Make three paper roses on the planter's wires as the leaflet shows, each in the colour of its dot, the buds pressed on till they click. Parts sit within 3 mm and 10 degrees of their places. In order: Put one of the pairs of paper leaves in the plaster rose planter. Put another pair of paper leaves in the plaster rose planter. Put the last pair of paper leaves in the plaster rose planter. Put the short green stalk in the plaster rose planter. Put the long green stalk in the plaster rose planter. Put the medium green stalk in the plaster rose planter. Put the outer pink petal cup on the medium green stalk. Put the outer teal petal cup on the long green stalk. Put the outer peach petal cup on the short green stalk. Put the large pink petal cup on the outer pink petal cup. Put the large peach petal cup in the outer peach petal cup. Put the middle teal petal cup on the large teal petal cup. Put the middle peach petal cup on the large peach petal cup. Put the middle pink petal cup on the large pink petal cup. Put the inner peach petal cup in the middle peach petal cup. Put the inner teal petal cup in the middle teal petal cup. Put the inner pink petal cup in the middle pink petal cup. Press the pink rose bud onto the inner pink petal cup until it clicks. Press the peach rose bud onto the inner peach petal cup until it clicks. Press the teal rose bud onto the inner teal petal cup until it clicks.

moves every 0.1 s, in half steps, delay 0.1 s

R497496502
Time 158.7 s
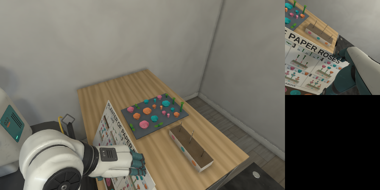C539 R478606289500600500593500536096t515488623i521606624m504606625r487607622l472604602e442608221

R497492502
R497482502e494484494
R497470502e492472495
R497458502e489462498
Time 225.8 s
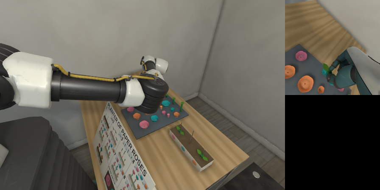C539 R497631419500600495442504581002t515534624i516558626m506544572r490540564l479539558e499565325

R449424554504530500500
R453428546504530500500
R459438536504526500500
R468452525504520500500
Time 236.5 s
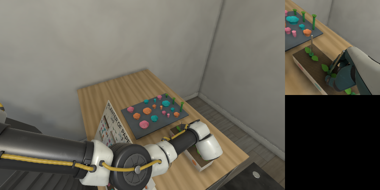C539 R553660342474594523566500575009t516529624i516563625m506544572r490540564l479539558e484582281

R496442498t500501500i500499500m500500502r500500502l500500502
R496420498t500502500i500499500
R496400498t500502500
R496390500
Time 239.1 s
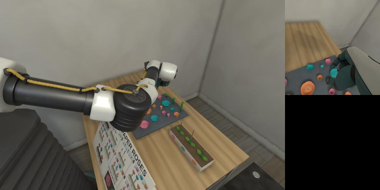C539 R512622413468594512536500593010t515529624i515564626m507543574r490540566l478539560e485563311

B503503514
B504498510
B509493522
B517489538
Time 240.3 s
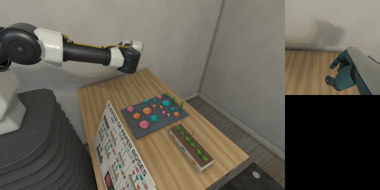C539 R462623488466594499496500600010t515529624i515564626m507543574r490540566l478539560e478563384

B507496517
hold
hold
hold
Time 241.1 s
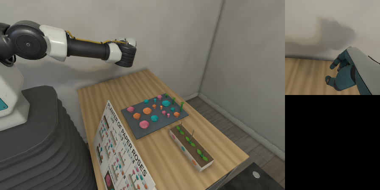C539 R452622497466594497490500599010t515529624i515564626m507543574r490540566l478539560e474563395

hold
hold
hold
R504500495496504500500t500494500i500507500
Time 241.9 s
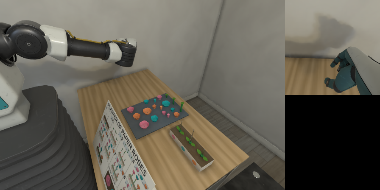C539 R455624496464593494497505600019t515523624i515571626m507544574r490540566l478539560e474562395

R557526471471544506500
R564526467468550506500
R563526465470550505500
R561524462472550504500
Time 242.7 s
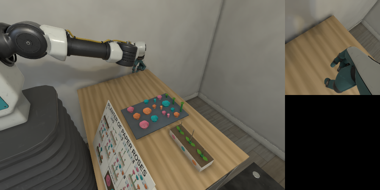C539 R480635483449585487556544570020t515523624i515571626m507544574r490540566l478539560e476562394

R559516451476554496500
R560514448478554495500
R558514447480554494500
R557512445479554492500
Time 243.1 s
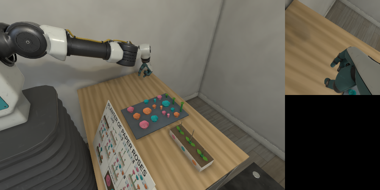C539 R493640474446584493578552534020t515523624i515571626m507544574r490540566l478539560e477561392

R556510443479554490500
R553508441481554488500
R555508437481556488500
R553504434481556486500
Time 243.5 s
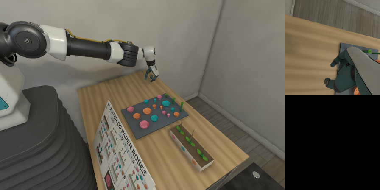C539 R506644463451587501587549494020t515523624i515571626m507544574r490540566l478539560e477561391

R550502433483554485500
R549500431482552483500
R547498428483554480500
R541496427484552479500
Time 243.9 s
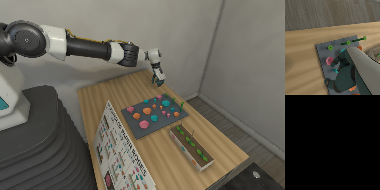C539 R519646450462592508581537454020t515523624i515571626m507544574r490540566l478539560e478562390

R543494426483550477500
R540492425482552476500
R534494426484550475500
R529494430485544476500
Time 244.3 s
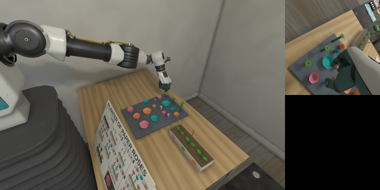C539 R529646436480598507561518423020t515523624i515571626m507544574r490540566l478539560e478563389

R523494438489536479500
R514496451491528482500
R507498467493518488500
R499502479496510493500
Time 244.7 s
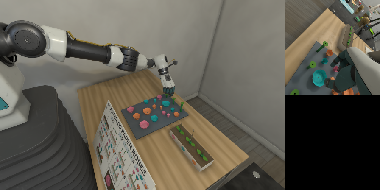C539 R536647423497600502539503408020t515523624i515571626m507544574r490540566l478539560e477566388

R493504488498506497500
hold
R492496495
hold
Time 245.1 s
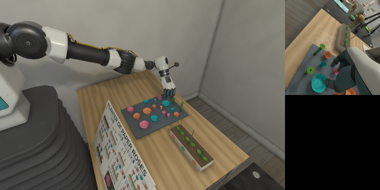C539 R537648421500600500534500406020t515523624i515571626m507544574r490540566l478539560e472570391

hold
R496486498500494500500
R504480502500486500500
R514478510500474500500
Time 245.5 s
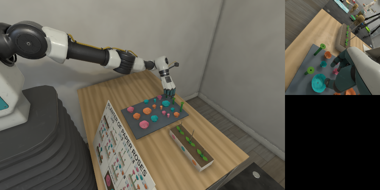C539 R538648421500600500535500406020t515523624i515571626m507544574r490540566l478539560e473570391

R522484519500464500500
R527488528502452499500
R525494532502444499500
R521494534499438498500
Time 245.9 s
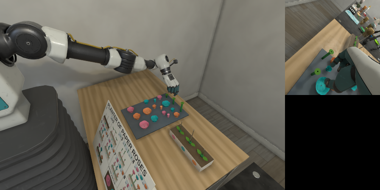C539 R543646426499600500557500418020t515523624i515571626m507544574r490540566l478539560e473569391

R517496534500438500500
R510498534502438499500
R502500534502440499500
R494504532502440499500
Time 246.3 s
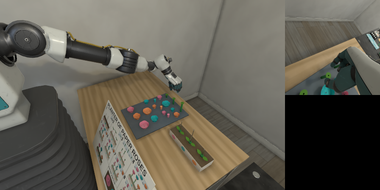C539 R548646434500600500587500451020t515523624i515571626m507544574r490540566l478539560e478567386

R489504531502440499500
R481506526500438500500
R476508525500438500500
R471512521502440499500
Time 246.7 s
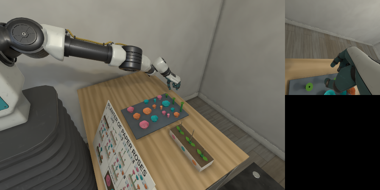C539 R547649440500600499600500493020t515523624i515571626m507544574r490540566l478539560e482561380

R466514517502442499500
R465518512500446500500
R465522508501452502500
R473526503501468502500
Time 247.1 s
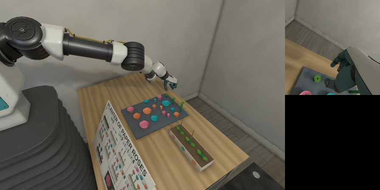C539 R541653445500600499594500535020t515523624i515571626m507544574r490540566l478539560e485558376

R484524501502482499500
R490518499502492499500
R492512498
R494504499
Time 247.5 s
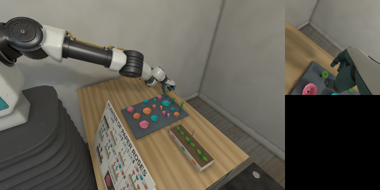C539 R538659445500600500586500550020t515523624i515571626m507544574r490540566l478539560e483565373

hold
hold
hold
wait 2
R493490500
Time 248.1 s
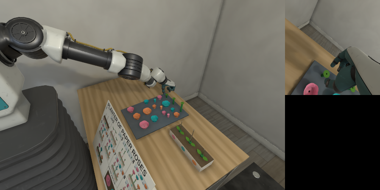C539 R538660445500600500586500550020t515523624i515571626m507544574r490540566l478539560e482567373

hold
hold
hold
R496500498
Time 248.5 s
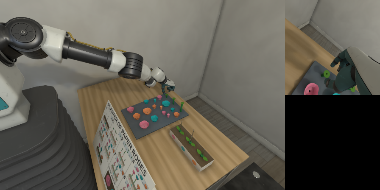C539 R537660446500600500586500550020t515523624i515571626m507544574r490540566l478539560e482567373

R495508496
R495520496
R495528496
R493526497
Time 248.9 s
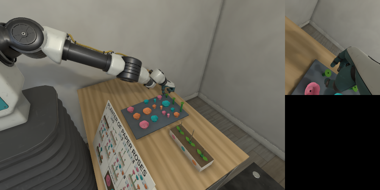C539 R538664445500600500586500550020t515523624i515571626m507544574r490540566l478539560e480571373

R494518499
R494510499
R495504496
R496498498
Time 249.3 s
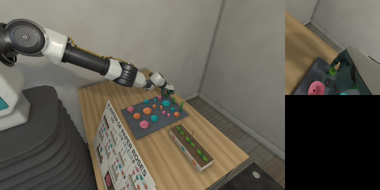C539 R537668445500600500586500550020t515523624i515571626m507544574r490540566l478539560e475578375

hold
hold
hold
Rt500505500i500494500
hold
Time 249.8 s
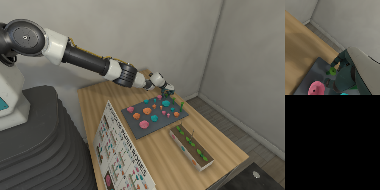C539 R537669445500600500586500550020t515523624i515571626m507544574r490540566l478539560e474578376

Rt500505500i500494500
Rt500504500i500494500
Rt500504500i500494500
Rt500504500i501494500
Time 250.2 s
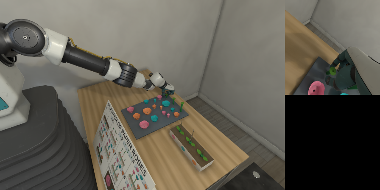C539 R538669445500600500586500550009t515529624i515563626m507544574r490540566l478539560e474578376

Rt500504500i501494500
Rt500504500
Rt500504500i500499499
Rt500505500
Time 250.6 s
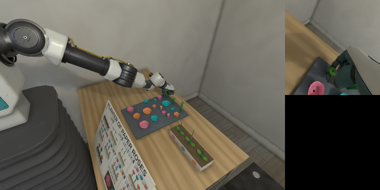C539 R538669445500600500586500550002t515534624i516558626m507544574r490540566l478539560e474578376

Rt500503499i501493498
Rt500505498i502488497m500500497r500500497l501500498
R496486498
R494476499t500506498i501490497m500500497r500500497l501500497
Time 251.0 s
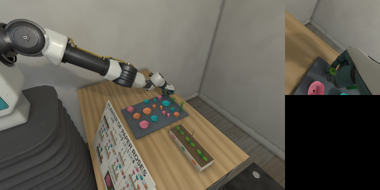C539 R538669445500600500586500550000t515535624i516557626m507544572r490541564l479539558e474578376

R496464500i501492498m500500497r500500497
R497454502499502498500m500500497l500500498
R495450515500506496500m500500497r500500497l500500498
R491448534500512493500t501506498i501494498m500500497l500501498
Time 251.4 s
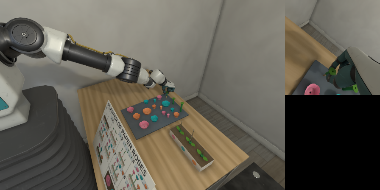C539 R538662446501600500587499549000t515534624i517556626m507544569r490540561l479539556e479572373

R475456542498520494500t500504499i500496499r499501498
R450464541497530499500r499501500
R428476529496536505500m500500501
R417482519495536508500
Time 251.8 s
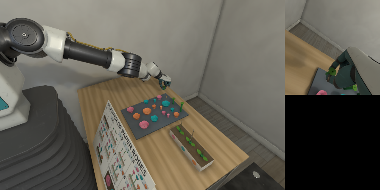C539 R532655454503600499594498534002t515534624i516556626m507544566r490541559l479540554e480568377

R410486507498536511500
R407490499500538512500t501506498i501495498
R407488495499538510500t501507498i501494498
R406488490499538510500i501494498m500500499r500501499
